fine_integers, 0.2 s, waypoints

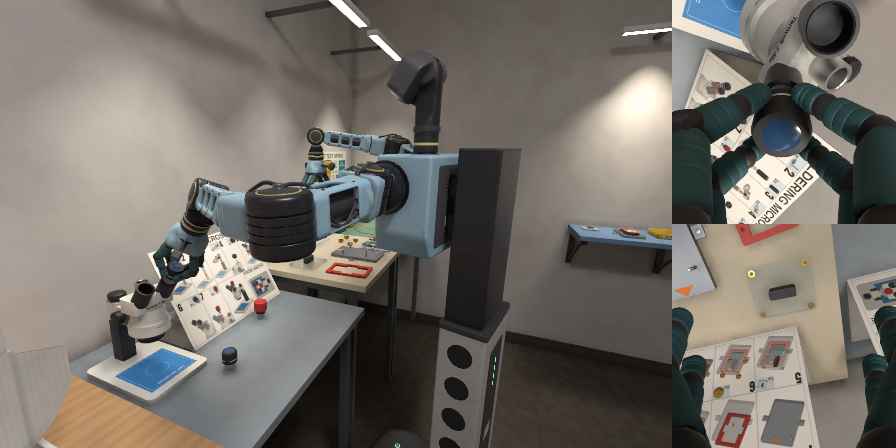R 564 -159 377, 0 0 -100, 0 100 0, 112, tips 19 -66 131, 19 66 131, -19 66 131, -19 -66 131. L 449 467 275, 56 13 -82, 57 66 50, 11, tips 19 12 130, 19 -16 130, -19 -15 130, -19 12 130. Base. Camera -309 814 559, 61 -76 -22, -78 -62 1
56380,-15903,37666,7,-31403,44,11170,1857,-6585,13116,1857,6570,13121,-1857,6570,13121,-1857,-6569,13122,44912,46744,27522,10191,23975,4893,1137,1924,1197,13014,1857,-1561,13033,-1857,-1518,13034,-1857,1248,13045,0,0,0

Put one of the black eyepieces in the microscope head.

56394,-15930,37656,5,-31412,28,11170,1857,-6583,13117,1857,6567,13123,-1857,6567,13123,-1857,-6567,13123,45597,46984,26531,10186,23984,5029,0,1860,131,12552,2057,439,12133,-1657,380,12135,-1657,-555,12241,0,5,2
